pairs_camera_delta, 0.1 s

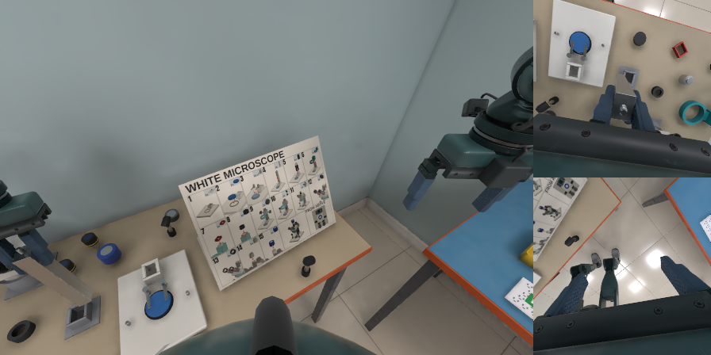R 305 43 370, -1 75 66, 100 2 -1, 110. L -416 151 390, 10 86 50, -87 32 -38, 24. Base. Camera 607, 0 -75 -66

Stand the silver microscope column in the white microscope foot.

R: position x=+0 y=+0 z=+0 | L: position x=+46 y=-24 z=+19 rotation rx=+0.0 ry=+0.3 rz=-0.4 grip=-23 | base forward=+0 left=+0 turn_left=+0.0
